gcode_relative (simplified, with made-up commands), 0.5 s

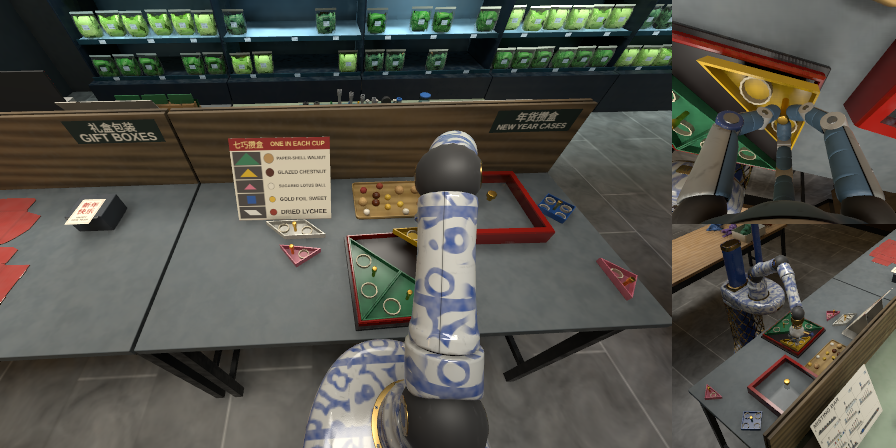R 554 -172 83, -12 7 -99, -25 -97 -3, 9, tips 0 -13 145, 10 6 146, -10 6 145. Base. Camera 18 147 750, 65 -3 -76, -5 -100 0

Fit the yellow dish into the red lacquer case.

G91 G1 X-0.7 Y-0.7 Z-11.1 A-0.5 B0.0 C-0.3 S0.0
